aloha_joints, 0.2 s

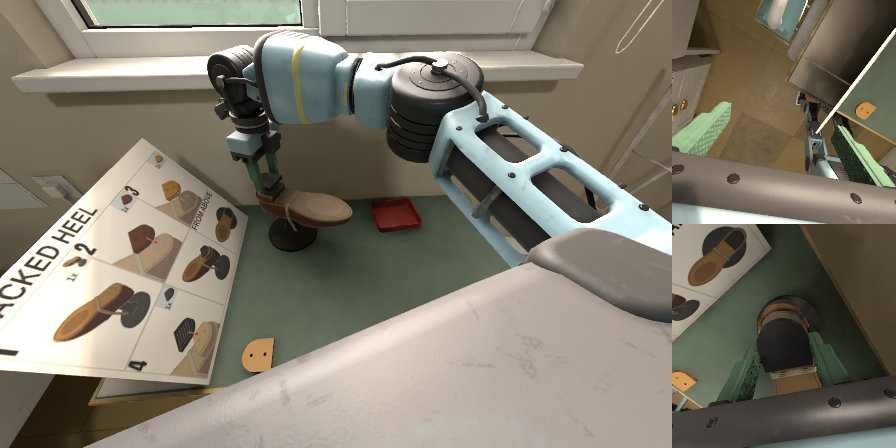R joints 117 3 -102 52 -73 88 -2, 586 -32 1095, 1 1 -100, 76 -65 0, 52. L joints 6 119 32 115 -54 96 -143, 334 370 1244, 0 0 -100, 0 -100 0, 110. Torso joints 490. Base. Head -21 48. Camera 123 -28 1412, 63 -24 -74, -36 -93 0
[0.105, 2.085, 0.552, 2.005, -0.944, 1.669, -2.495, 1.00, 2.038, 0.050, -1.784, 0.900, -1.271, 1.544, -0.036, 0.47, 0.490, 0.000, 0.000, 0.000, -0.367, 0.836]

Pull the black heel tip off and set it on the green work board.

[0.107, 2.085, 0.553, 2.004, -0.944, 1.670, -2.494, 1.00, 2.080, 0.058, -1.803, 0.940, -1.233, 1.546, -0.009, 0.36, 0.490, 0.000, 0.000, 0.000, -0.365, 0.836]
